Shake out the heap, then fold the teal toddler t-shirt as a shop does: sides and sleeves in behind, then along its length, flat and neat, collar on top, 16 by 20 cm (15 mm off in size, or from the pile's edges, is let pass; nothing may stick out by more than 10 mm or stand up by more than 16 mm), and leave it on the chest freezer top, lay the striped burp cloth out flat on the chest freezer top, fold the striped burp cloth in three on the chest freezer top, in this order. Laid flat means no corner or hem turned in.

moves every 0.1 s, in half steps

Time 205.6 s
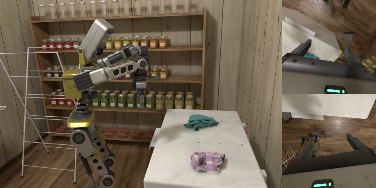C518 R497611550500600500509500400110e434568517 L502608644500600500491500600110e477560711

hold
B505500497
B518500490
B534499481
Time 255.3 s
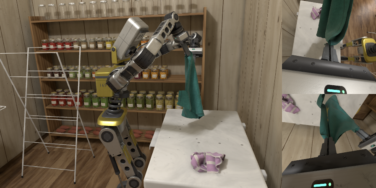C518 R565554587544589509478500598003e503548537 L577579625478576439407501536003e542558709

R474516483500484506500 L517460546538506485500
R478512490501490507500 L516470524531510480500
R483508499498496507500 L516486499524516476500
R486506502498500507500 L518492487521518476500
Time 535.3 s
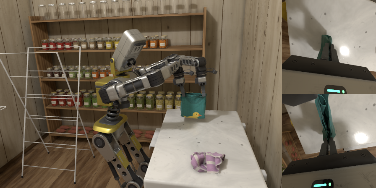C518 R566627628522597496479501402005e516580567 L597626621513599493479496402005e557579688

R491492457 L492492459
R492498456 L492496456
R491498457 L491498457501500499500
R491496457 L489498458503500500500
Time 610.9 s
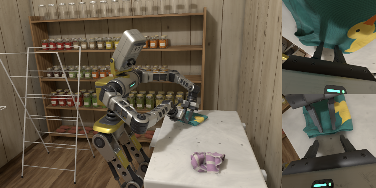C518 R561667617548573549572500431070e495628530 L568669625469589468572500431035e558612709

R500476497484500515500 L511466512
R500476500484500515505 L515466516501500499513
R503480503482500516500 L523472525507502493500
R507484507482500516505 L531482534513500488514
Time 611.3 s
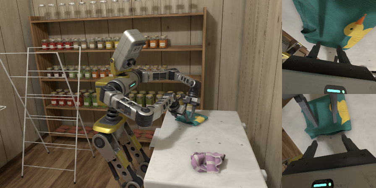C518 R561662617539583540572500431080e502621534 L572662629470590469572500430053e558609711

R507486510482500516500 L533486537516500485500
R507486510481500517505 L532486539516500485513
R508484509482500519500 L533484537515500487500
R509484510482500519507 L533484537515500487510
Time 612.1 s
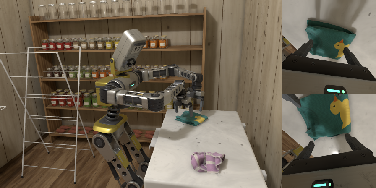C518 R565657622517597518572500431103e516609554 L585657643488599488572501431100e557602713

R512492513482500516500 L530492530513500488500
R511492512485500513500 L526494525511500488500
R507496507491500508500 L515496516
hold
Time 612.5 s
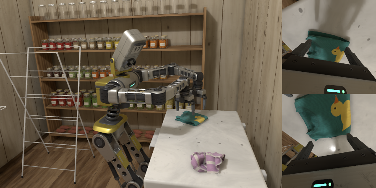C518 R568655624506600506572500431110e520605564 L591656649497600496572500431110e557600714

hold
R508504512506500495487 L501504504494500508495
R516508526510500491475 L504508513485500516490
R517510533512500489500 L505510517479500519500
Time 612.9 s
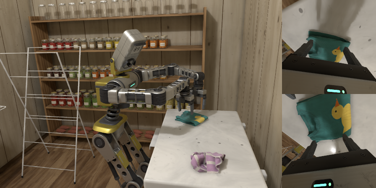C518 R569656627509599510572500431085e520606565 L591656650491599492572501431100e556601715

R517510533511500488487 L503508516479500519495
R518510532511500488500 L502508514479500519500
R518508532512500489488 L503508516479500519495
R517508531512500489500 L505506517479500519500
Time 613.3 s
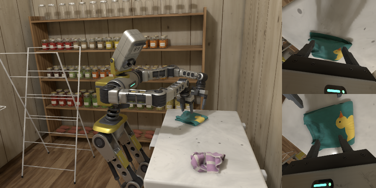C518 R573658634517597517572500431060e521609566 L592658654477595477572500431090e555605719

R517510531512500489492 L503508516481500520495
R518516526510500491500 L505516512482500519500
R520520525510500491491 L505524509481500517495
R520522522510500491500 L507528507479500519500
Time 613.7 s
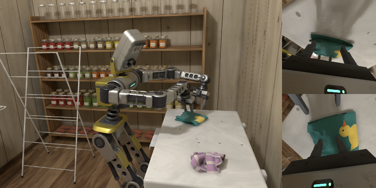C518 R577661640524594525572500431043e521612568 L593661656465586464572500430080e555610719

R519524521510500491492 L507528507479500519495
R520524519512500489500 L507528507479500519500
R519524521510500491500 L505526506481500517500
R515520514505500493500 L501524501488500511500
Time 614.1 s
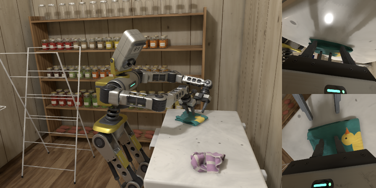C518 R581665644530590532572500431035e520617569 L594666658454575453572500431075e556616715

R507518507 L497520497
R503516503 L496518496
R503516503 L496518496
L497512497501500501500
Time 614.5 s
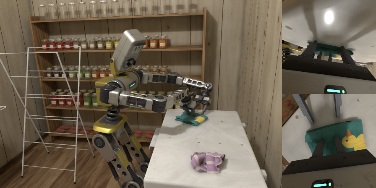C518 R583669645532589532572499431035e520619571 L594671657452572450572500430075e556619714

hold
hold
hold
R500506500501500501500
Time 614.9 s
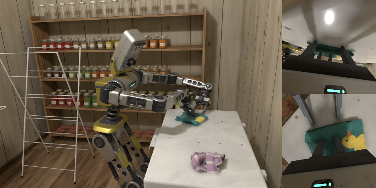C518 R583670645532589533572499431035e520619571 L594671657452572450572500430075e556619714

R499510501
L496502496
L492502491
R500508500 L489500488
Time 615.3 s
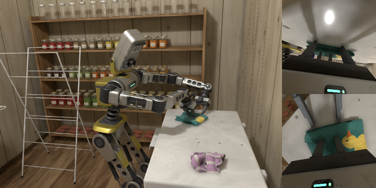C518 R583670645532589533572500431035e520619571 L593671656452572450572500430075e556619714

L488500487
L489500488
L491502490
L491502490
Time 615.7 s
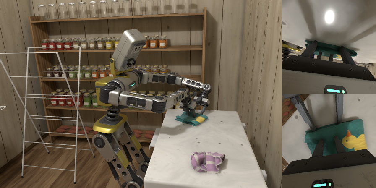C518 R583670645532589533572500431035e520619571 L590671654452572450572500431075e555619716

L489500488
L488500487497500500500
L489500488
hold
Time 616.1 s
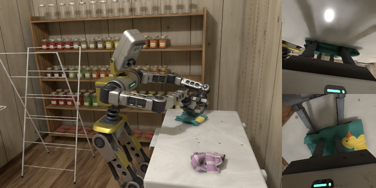C518 R583670645532589533572500431035e520619571 L588671651452572450572499431075e554619717

hold
L501502499
hold
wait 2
R499490501500502503500
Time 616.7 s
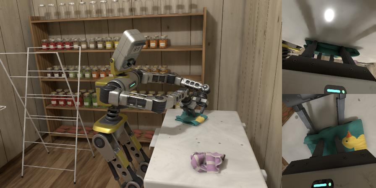C518 R583670645532589533572500431035e520619571 L588671651452572450572499431075e555619717

R501474504
R511476512
R519490518
R515506516
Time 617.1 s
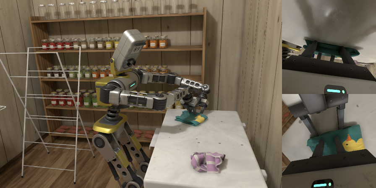C518 R585666648531589533572501430035e521617574 L588671651452572450572500431075e555619717

R509514510
R505518506
R504516504e501500507
R501510501e501496501
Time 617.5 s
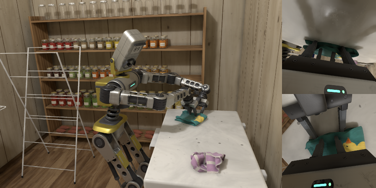C518 R586669649531589533572501430035e521618577 L588671651452572450572500431075e555619717

Re501498501
hold
hold
R501506501
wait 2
R500508500
hold
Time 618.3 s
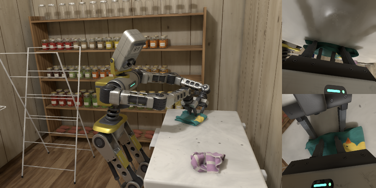C518 R586669649531589533572500430035e521617577 L588671651452572450572500431075e555619717

hold
hold
R501508501
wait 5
L505498506
L512494513501500501500
L520488519
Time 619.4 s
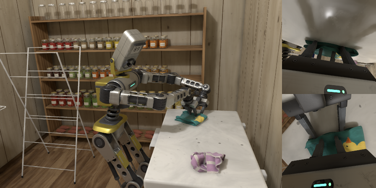C518 R586670649531589533572500430035e522617577 L589671652452572450572500431075e555619716

L522486521
L521488524
R499504499500500503503 L519488521501500499503
R496494496 L514486512506500495500
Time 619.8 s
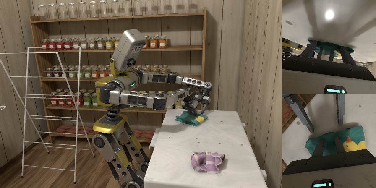C518 R586670649531589533572501430038e522617577 L593668657452572450572500431078e556618715

R493480490500498500500 L507482505511500488500
R491470487 L503480503512498486500
R488466487499500501515 L500480503515498487507
R481474479494500505500 L499482496516500485500
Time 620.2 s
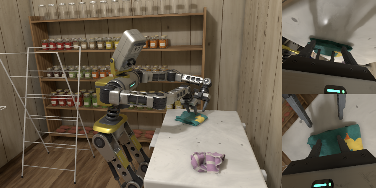C518 R584665647531589533572501431051e522615573 L594664658458579455573500431085e555613718

R475480469490500509514 L498482491518500484505
R472484463487500512500 L495482488518500484500
R472484463485500513513 L493482490518500484505
R472486463485500513500 L495480488518500484500e501470501
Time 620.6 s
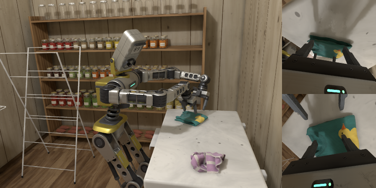C518 R578660640523594524572500431080e521610570 L593660656469590468573500431095e555609719

R471484464485500513510 L495480488519500483505
R471488467488500514500 L492484488519502483500
R472490469489500512510 L489490488519502483505
R473494470488500511500 L489494488518500481500
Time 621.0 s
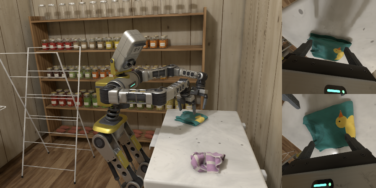C518 R573658634515597517572501431100e521607567 L592657654480596479572500431105e555603719

R475492472488500511510 L489494488518500481505
R475492472488500511500 L491492490519500483500
R476494473488500511500 L491492490518500484500
R484496485 L493494493512500489500
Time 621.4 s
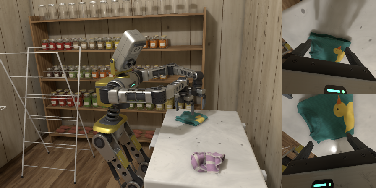C518 R567656627507600507572500431110e520604565 L590655651495600494572500431110e556600716

R493498495
hold
hold
R495504497507500493495 L507506502491500508493
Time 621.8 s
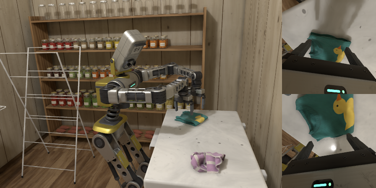C518 R566656626506600506572500431110e520604564 L589655651497600496572500431110e556599716

R489508494515500487490 L515510502482500516485
R486508491519500483500 L520510504479500519500
R485506492519500483495 L518508502479500519493
R485506492519500483500 L518508502481500520500
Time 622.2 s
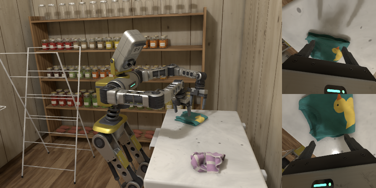C518 R563657625517597518572500431095e516607553 L593657651484597483572500431088e556603717

R485508492519500483495 L518510502482500519492
R485508492519500483500 L520510501481500517500
R485508492519500483494 L518510502479500519493
R488514495519500483500 L515516502479500519500
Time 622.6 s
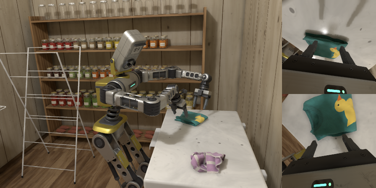C518 R560659623530590531572500431084e510612542 L597659652470590469572500431073e557607714

R492524497521500481494 L513524499479500519492
R492528497521500481500 L511528501479500519500
R490528498521500481494 L511528501479500519493
R490526498521500481500 L513526499482500519500
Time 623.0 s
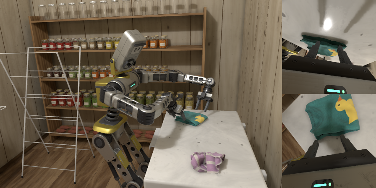C518 R558663622541581543572500431072e502621534 L599663652459581458572500431058e558614708

R492526497519500483500 L511526498483500518500
R497524500512500489500 L504524496488500511500
R501522504 L497522497
R505520506 L495520497
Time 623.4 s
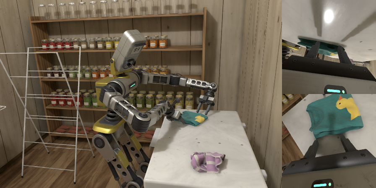C518 R557669623548571551572501431072e496628531 L600669651451571450572500431058e559618701

R505518506500500500500 L495518494
R507510507 L492510491
R509504510 L491504490
R512502513 L491502490
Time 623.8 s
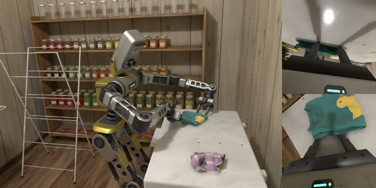C518 R558671624549571551572500431072e497629533 L599671650452572450572500431058e559620702

R513502515 L491502490
R513502515 L491500490
R513502515 L489500488
R513502515 L491502490
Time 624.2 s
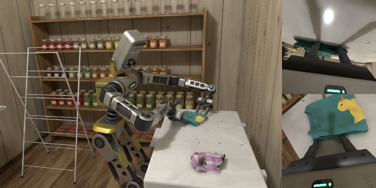C518 R560671626549571551572500430072e500630535 L597671647452572450572500431058e559620704

R513502515 L491502490
R513502515 L489502488
R511502512 L489502488
R508502509
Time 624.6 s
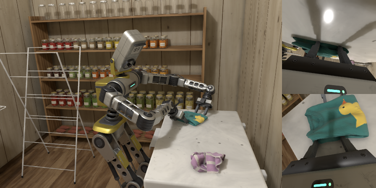C518 R563671629549571551572500430072e502630538 L595671645452572450572500431058e558620706

R504500504 L499500499
R495498494 L504498504
R488496487 L511494512
R484492482 L515492516
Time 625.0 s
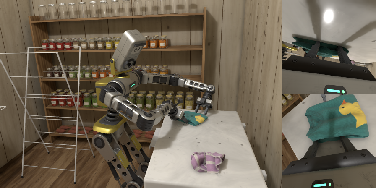C518 R563671629548571551572501431072e501629537 L595671646452572450572500431058e558620705

R484492482 L516492515
R484492482 L515492516
R485492484499500501506 L513490515501500499509
R495484488490500509500 L505484512510500491500
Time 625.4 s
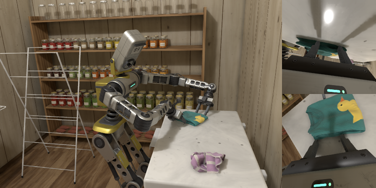C518 R559670625548571551572501431072e498628533 L598669649452572450572500431059e559618704

R505474493481500517510 L495474507521500481509
R509466498475498523500 L488468508525500477500
R509466498473498524506 L487468506524500476509
R510468496473500524500 L488468505524500476500
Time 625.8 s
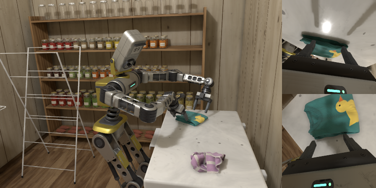C518 R560663624536585538573500431090e507617539 L597663651464586463572500431085e557611712

R510468496475500523506 L488468505525500477508
R513476499476500521500 L487474501524500479500
R517484504478500520507 L488484495522500480509
R520488504479500519500 L488490492522500480500e500468497
